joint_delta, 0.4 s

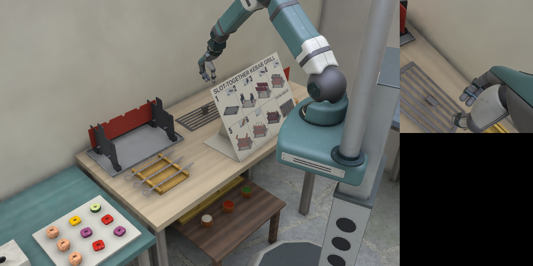R joints 28 46 89 21 -11, 601 -277 175, -24 0 -97, 92 -32 -23, 24, tips 15 27 124, 21 66 125, 4 66 125. Torso joints 718. Base. Camera -146 1130 1042, 40 -70 -59, -88 -48 -2

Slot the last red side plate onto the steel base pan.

R607540455541377500t500500500i500501499m500500500 B500500500
